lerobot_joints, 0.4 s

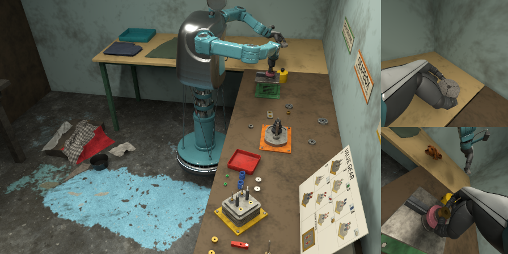R joints 99 28 -104 101 98 -41 -15, 454 -4 154, 1 0 -100, 13 99 0, 13, tips 17 27 106, 17 66 108, 6 44 64. L joints 72 72 -80 129 20 -83 151, 520 356 198, 67 -22 -71, -32 -95 -1, 35, tips 15 -12 125, 15 -79 125, 7 -45 63. Torso joints 308. Base. Camera 458 -1973 1086, -23 78 -58, 97 24 -5
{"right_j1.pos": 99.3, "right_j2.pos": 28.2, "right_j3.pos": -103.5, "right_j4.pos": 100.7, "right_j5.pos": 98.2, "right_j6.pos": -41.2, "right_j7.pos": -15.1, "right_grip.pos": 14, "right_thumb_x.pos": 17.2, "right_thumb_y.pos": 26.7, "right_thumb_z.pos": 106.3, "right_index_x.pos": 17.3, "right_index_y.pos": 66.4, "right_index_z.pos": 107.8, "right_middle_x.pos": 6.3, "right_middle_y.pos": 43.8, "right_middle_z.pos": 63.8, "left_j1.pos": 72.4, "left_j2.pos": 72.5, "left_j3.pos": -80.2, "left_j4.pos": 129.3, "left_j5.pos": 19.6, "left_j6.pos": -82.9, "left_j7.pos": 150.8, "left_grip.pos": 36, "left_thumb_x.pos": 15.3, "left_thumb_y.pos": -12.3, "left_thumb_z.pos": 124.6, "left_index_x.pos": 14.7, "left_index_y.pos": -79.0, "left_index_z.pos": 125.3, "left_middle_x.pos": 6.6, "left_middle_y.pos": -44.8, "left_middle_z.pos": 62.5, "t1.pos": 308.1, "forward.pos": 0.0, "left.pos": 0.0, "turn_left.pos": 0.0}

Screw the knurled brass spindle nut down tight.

{"right_j1.pos": 105.8, "right_j2.pos": 27.3, "right_j3.pos": -110.5, "right_j4.pos": 113.2, "right_j5.pos": 61.6, "right_j6.pos": -44.0, "right_j7.pos": 49.7, "right_grip.pos": 0, "right_thumb_x.pos": 17.5, "right_thumb_y.pos": 34.1, "right_thumb_z.pos": 104.0, "right_index_x.pos": 18.4, "right_index_y.pos": 57.3, "right_index_z.pos": 104.4, "right_middle_x.pos": 6.3, "right_middle_y.pos": 44.7, "right_middle_z.pos": 62.2, "left_j1.pos": 72.8, "left_j2.pos": 72.7, "left_j3.pos": -79.9, "left_j4.pos": 129.8, "left_j5.pos": 20.0, "left_j6.pos": -83.3, "left_j7.pos": 150.5, "left_grip.pos": 21, "left_thumb_x.pos": 16.3, "left_thumb_y.pos": -31.3, "left_thumb_z.pos": 122.4, "left_index_x.pos": 17.3, "left_index_y.pos": -60.1, "left_index_z.pos": 122.3, "left_middle_x.pos": 6.6, "left_middle_y.pos": -44.9, "left_middle_z.pos": 62.5, "t1.pos": 305.2, "forward.pos": 0.0, "left.pos": 0.0, "turn_left.pos": 0.0}
